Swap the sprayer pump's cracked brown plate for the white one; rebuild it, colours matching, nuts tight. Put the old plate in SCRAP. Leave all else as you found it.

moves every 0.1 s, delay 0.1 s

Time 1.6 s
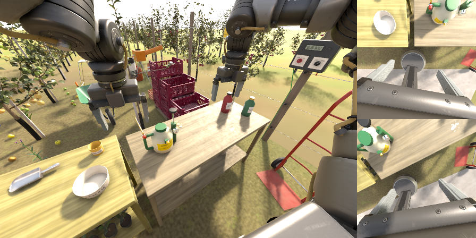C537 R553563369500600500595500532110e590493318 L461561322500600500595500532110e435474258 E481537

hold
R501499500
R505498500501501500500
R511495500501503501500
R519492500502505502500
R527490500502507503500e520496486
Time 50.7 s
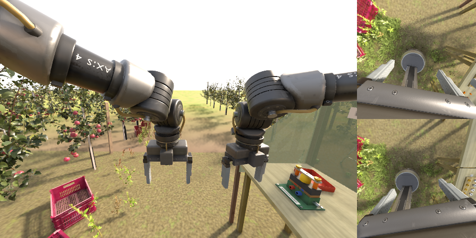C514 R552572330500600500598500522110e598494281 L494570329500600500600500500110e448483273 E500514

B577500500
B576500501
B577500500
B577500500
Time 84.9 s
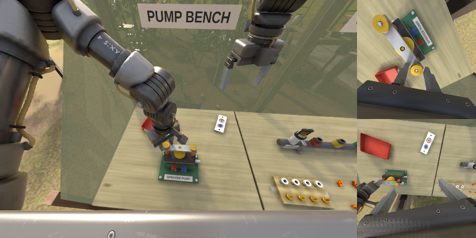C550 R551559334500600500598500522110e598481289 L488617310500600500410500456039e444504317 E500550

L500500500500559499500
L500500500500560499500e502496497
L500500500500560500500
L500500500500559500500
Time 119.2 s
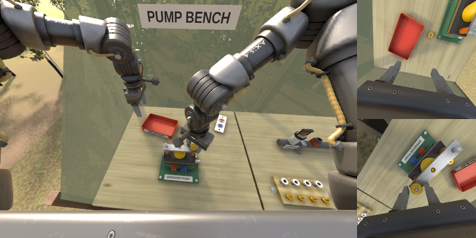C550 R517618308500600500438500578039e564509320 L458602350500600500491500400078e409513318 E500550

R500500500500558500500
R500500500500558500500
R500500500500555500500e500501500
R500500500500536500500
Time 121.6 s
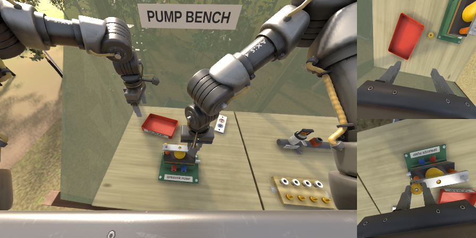C550 R517617308499600500401499486027e564508320 L458602350500600500491500400078e409513318 E500550

R501499499500441500500e499498499
R501499499500441500500
R501499499500441500500
R501499499500441500500e499498498
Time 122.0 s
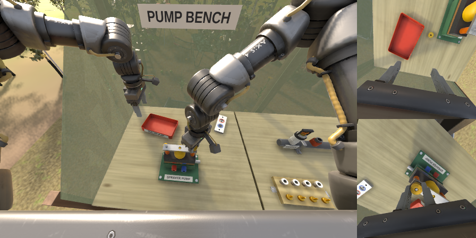C550 R517618308499600500444499417027e564508320 L458602350500600500491500400078e410513318 E500550

R501499499500441500500
R501499499500441500500
R501499499500441500500e499498499
R501499500500441500500
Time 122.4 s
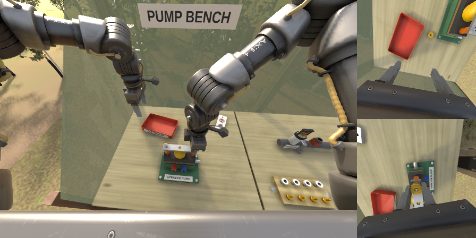C550 R517617308500600499524499403027e563507319 L458602350500600500491500400078e410513318 E500550

R501499500500441500500
R501499500500440500500e499498499
R501499500500440500500
R501499500500441500500e498497498
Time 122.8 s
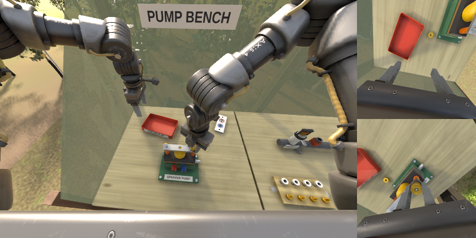C550 R517617308500600500589500454027e562507319 L458602350500600500491500400078e409513318 E500550

R501499500500442500500
R501499500500444500500
R501499500500465500500e499498499
R501499500500486500500
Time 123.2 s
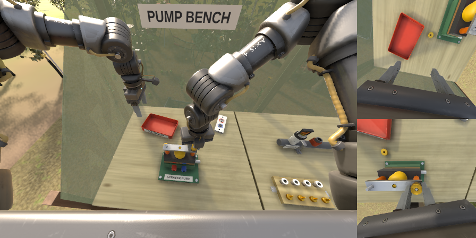C550 R517617308500600500595500530027e562506319 L458602350500600500491500400078e409513318 E500550

hold
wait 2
R501499500500501500512
hold
hold
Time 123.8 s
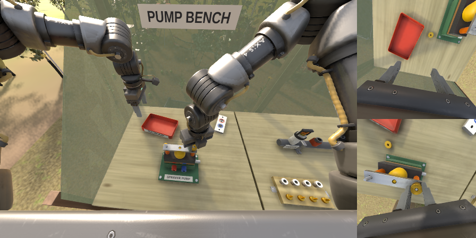C550 R517617308500600500594500535027e562506319 L458602350500600500491500400078e409513318 E500550

hold
hold
hold
R499500500500512500500
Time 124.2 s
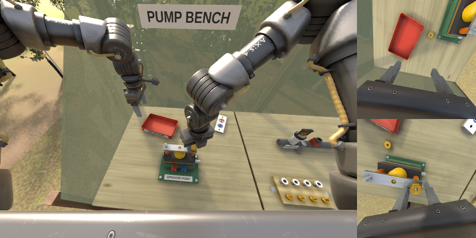C550 R518617308500600500594500535039e562506319 L458602350500600500491500400078e409513318 E500550

R499500500500534500500
R500500499500552500500e501501500
R500500499500558500500
R500500500500559500500e501500500
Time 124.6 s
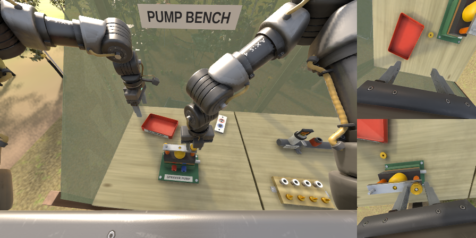C550 R517617308500600500599500484039e562506319 L458602350500600500491500400078e409513318 E500550

R500500500500559500500
R500500500500559500500
R500500500500559500500e501501500
R500500500500559500500
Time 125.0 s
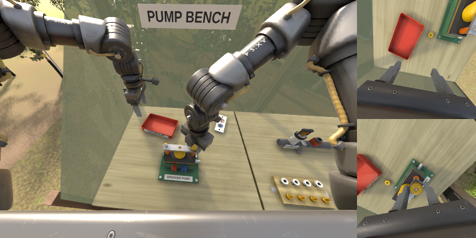C550 R517617308500600499554499416039e563507319 L458602350500600500491500400078e409513318 E500550

R500500499500558500500
R500500499500559500500e501500501
R500500500500559500500
R500500500501559500500
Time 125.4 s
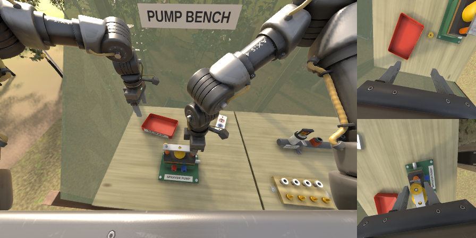C550 R517617308500600499474499403039e563507319 L458602350500600500491500400078e409513318 E500550

R500500500501560500500e500500500
R500500500500559500500
R500499500500558500500e500500500
R500500500500559500500
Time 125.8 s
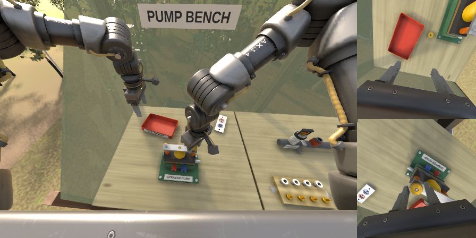C550 R517617308500600500416500446039e564508320 L458602350500600500491500400078e409513318 E500550

R500500500500558500500e499500500
R500500500500559500500
R501499500500559500500e499498499
R501500500500558500500
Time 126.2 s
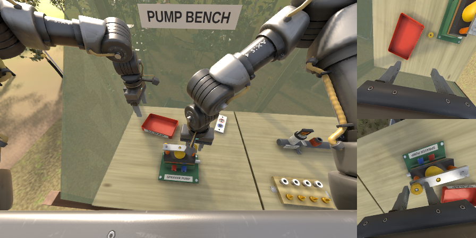C550 R517617308500600500407500537039e564508320 L458602350500600500491500400078e409513318 E500550

R500500500500558500500
R500500500500559500500e499501500
R500500500500559500500
R500500499500559500500
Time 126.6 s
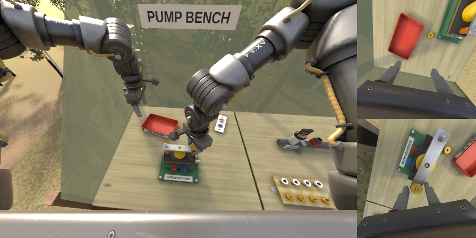C550 R517617308500600501464500593039e563508320 L458602350500600500491500400078e409513318 E500550

R500500499500559500500e500500500
R500500500500547500500
R500500500500524500500
hold
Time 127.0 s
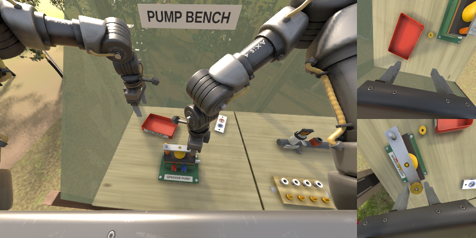C550 R517617308501600500535499594039e563509320 L458602350500600500491500400078e409513318 E500550

hold
hold
R500500500500500500461
hold
hold
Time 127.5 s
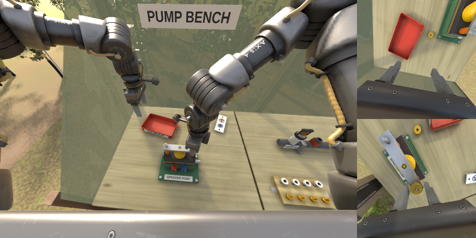C550 R517617308500600500537500593029e563509320 L458602350500600500491500400078e409513318 E500550

hold
R500499500500487500500
R500499500500465500500
R500499500500448500500e500498499
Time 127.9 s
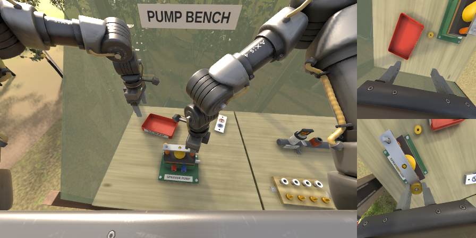C550 R517617308500600500524500597027e564509320 L458602350500600500491500400078e409513318 E500550

R500499500500443500500
R500499500500441500500e499497498
R500499499500441500500
R500499499500441500500
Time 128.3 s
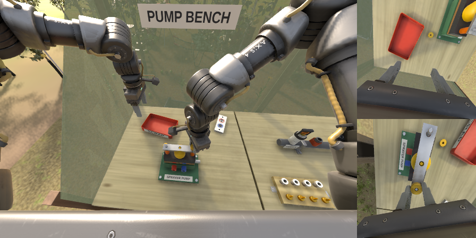C550 R517617308500600501447500585027e563508320 L458602350500600500491500400078e409513318 E500550

R500499499500441500500e500498499
R500499499500442500500
R500499499500441500500
R500499499500441500500e500498499
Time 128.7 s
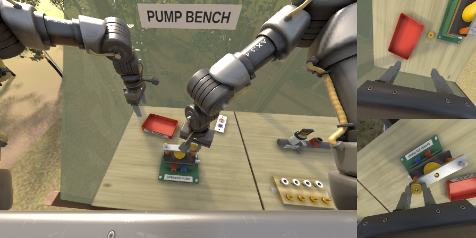C550 R517617308500600501401500517027e564508320 L458602350500600500491500400078e409513318 E500550

R500499499500441500500
R501499499500442500500
R501499499500442500500e500499499
R501499499500441500500
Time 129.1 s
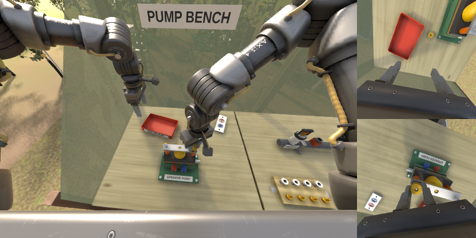C550 R517617308499600500421499438027e564508319 L458602350500600500491500400078e409513318 E500550

R501499499500441500500
R501499499500442500500e499498499
R501499499500441500500
R501499499500440500500
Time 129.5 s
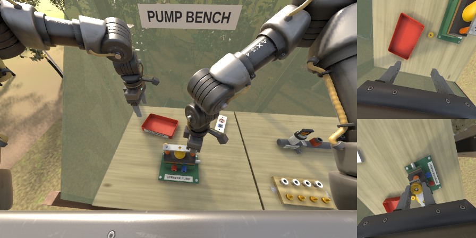C550 R517617308499600500493500400027e563507319 L458602350500600500491500400078e409513318 E500550

R501499499500441500500e499498498
R501499500500441500500
R501499500500442500500
R501499500500441500500e499498499
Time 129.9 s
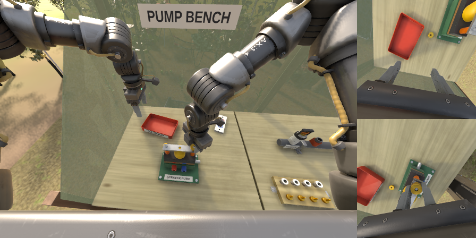C550 R517617308500600499569500428027e563507319 L458602350500600500491500400078e409513318 E500550

R501499500500440500500
R501499500500441500500
R501499500500441500500e498497498
R501499500500454500500
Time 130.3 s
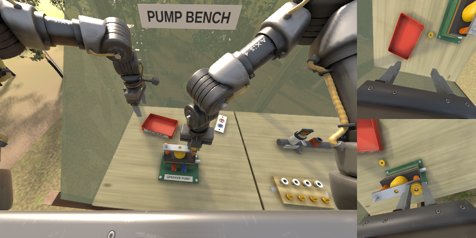C550 R517617308500600500600500503027e562506319 L458602350500600500491500400078e409513318 E500550

R501499500500476500500
R501499500500493500500
hold
hold
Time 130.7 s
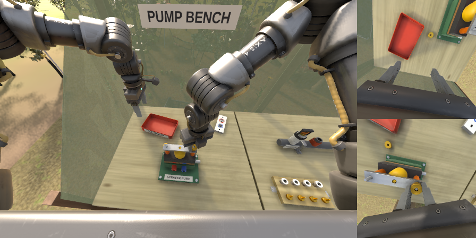C550 R517617308500600500594500535027e562506318 L458602350500600500491500400078e409513318 E500550

R500499500500500500512
hold
hold
R500500500
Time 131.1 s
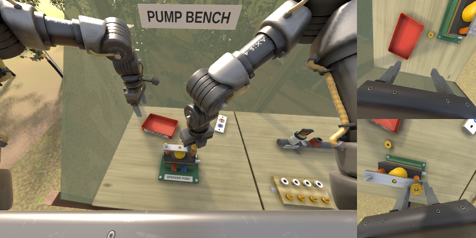C550 R517617308500600500594500535039e562506318 L458602350500600500491500400078e409513318 E500550

R500500500500512500500
R500500500500533500500
R500500500500549500500e501500500
R500500499500555500500
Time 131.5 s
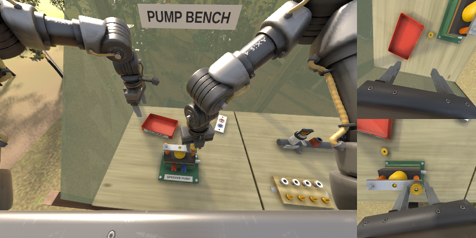C550 R517617308500600500600500496039e563506319 L458602350500600500491500400078e409513318 E500550

R500500499500555500500
R500500499500555500500e501501501
R501500500500555500500
R500500500500555500500
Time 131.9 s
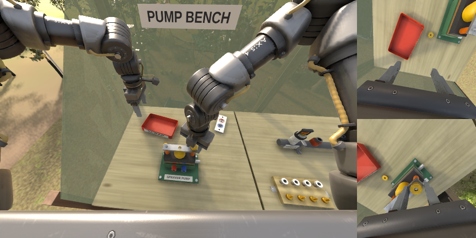C550 R517617308500600499568500427039e563507319 L458602350500600500491500400078e409513318 E500550

R500500500500556500500e501500500
R500500500500555500500
R500500500500555500500
R500500500500556500500e500501500
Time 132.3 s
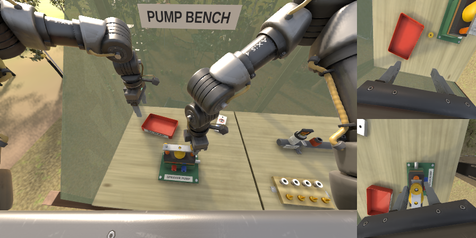C550 R517617308500600499496499400039e564507319 L458602350500600500491500400078e409513318 E500550

R500500500500556500500
R500499500500555500500
R500500500500555500500e499500500
R500500500500556500500
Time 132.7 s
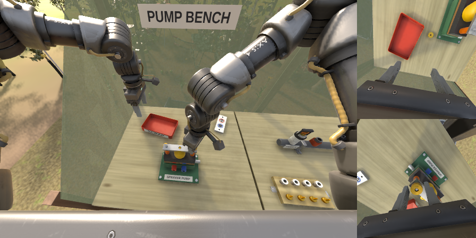C550 R517617308499600500426499432039e564508319 L458602350500600500491500400078e409513318 E500550

R500500500500555500500
R500500499500555500500
R500500500500555499500e498499499
R500499500500555499500
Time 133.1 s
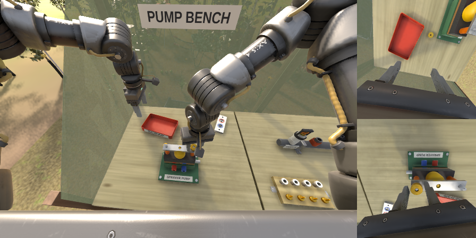C550 R517617308500600500400500504039e564508320 L458602350500600500491500400078e409513318 E500550

R500499500500544500500
R500500500500523500500
hold
R500500500
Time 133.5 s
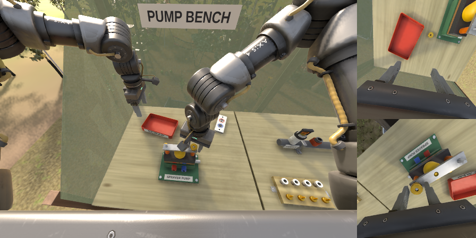C550 R517617308500600500410500543039e564508320 L458602350500600500491500400078e409513318 E500550

hold
hold
hold
R500500500500500500461
hold
